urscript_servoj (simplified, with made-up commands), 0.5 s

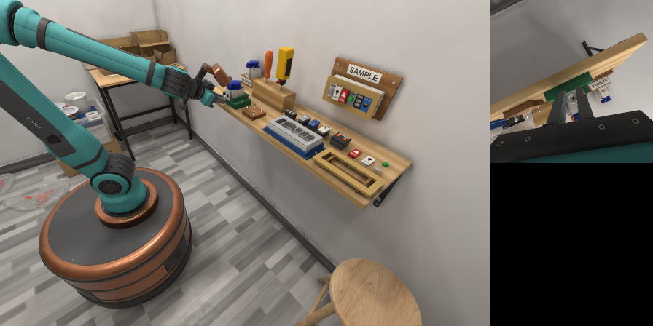R joints 11 -26 141 70 32 -71, 528 19 887, 77 35 -53, -26 93 24, 19. Base. Camera 279 -777 1290, 31 67 -67, 92 -39 4
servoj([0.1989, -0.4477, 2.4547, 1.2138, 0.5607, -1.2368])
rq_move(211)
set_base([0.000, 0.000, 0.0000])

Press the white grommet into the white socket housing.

servoj([0.1882, -0.4268, 2.4443, 1.2370, 0.5520, -1.2949])
rq_move(255)
set_base([0.000, 0.000, -0.0001])
